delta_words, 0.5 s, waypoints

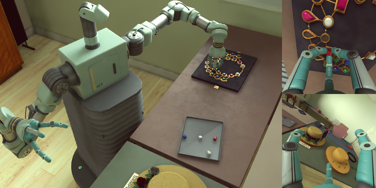R -388 929 765, 90 7 -44, -44 -5 -90, 142, tips 0 -82 147, 71 41 147, -71 41 147. L 366 1186 1482, 0 100 0, 98 0 20, 14, tips 0 16 146, 12 -7 146, -13 -7 146. Base. Camera 1222, -4 68 73, 100 6 0

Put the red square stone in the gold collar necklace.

R away 1 L up 1 ccw 1 open 8t500503500i503498500m497498500 B500500500
